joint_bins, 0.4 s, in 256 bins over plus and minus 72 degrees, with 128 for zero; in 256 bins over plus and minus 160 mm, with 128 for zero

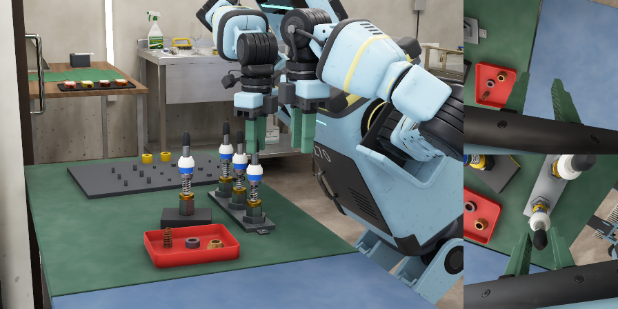R joints 163 -2 -101 96 -48 76 141, 349 94 183, -1 0 -100, -78 -62 1, 28. L joints 156 69 -86 122 122 -113 60, 351 323 242, 0 1 -100, 1 100 1, 32. Torso joints 348. Base. Camera 882 1384 531, -34 -91 -25, -94 35 1

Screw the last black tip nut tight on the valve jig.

112 130 144 128 112 142 54 64 128 128 128 128 128 128 128 74 128 128 128 128
